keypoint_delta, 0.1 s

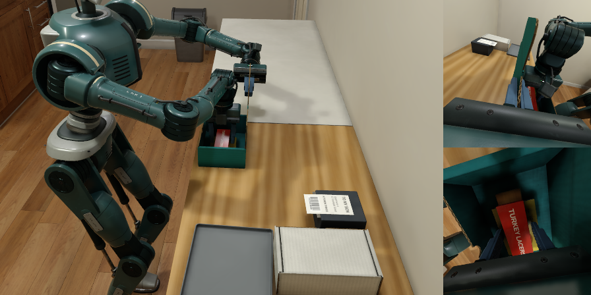R 5 773 1256, 0 100 0, 100 0 -9, 57. L 90 643 1334, -8 26 -96, -100 -2 7, 3. Base. Camera 1673, 0 54 84, 100 0 0

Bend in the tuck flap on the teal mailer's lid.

R500461500540500498460500503 L500500500495500500504500500 B500500500
